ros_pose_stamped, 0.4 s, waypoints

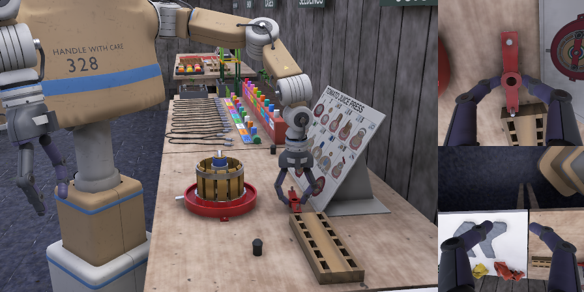R 376 -320 256, 21 2 -98, -59 80 -11, 56, tips 0 -37 146, 0 36 146. L 449 322 30, 0 0 -100, 79 61 0, 28, tips 0 23 146, 0 -21 146. Base. Camera 971 -611 533, -61 73 -31, 77 64 -2
right_pose: {position: {x: 0.3756, y: -0.3203, z: 0.2559}, orientation: {x: -0.318, y: 0.942, z: -0.023, w: 0.102}}
right_gripper: {position: 0.0562}
right_thumb: {thumb_x: 0.0000, thumb_y: -0.0366, thumb_z: 0.1458}
right_index: {index_x: 0.0000, index_y: 0.0362, index_z: 0.1464}
left_pose: {position: {x: 0.4494, y: 0.3215, z: 0.0302}, orientation: {x: -0.442, y: -0.897, z: 0.001, w: 0.001}}
left_gripper: {position: 0.0281}
left_thumb: {thumb_x: 0.0000, thumb_y: 0.0233, thumb_z: 0.1457}
left_index: {index_x: 0.0000, index_y: -0.0214, index_z: 0.1465}
base: {forward: 0.0000, left: 0.0000, turn_left: 0.000}

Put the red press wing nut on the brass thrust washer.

right_pose: {position: {x: 0.3752, y: -0.3204, z: 0.2560}, orientation: {x: -0.318, y: 0.942, z: -0.022, w: 0.102}}
right_gripper: {position: 0.0567}
left_pose: {position: {x: 0.4258, y: 0.3202, z: 0.0500}, orientation: {x: -0.442, y: -0.897, z: 0.001, w: 0.000}}
left_gripper: {position: 0.0124}
left_thumb: {thumb_x: 0.0000, thumb_y: 0.0121, thumb_z: 0.1428}
left_index: {index_x: 0.0000, index_y: -0.0041, index_z: 0.1404}
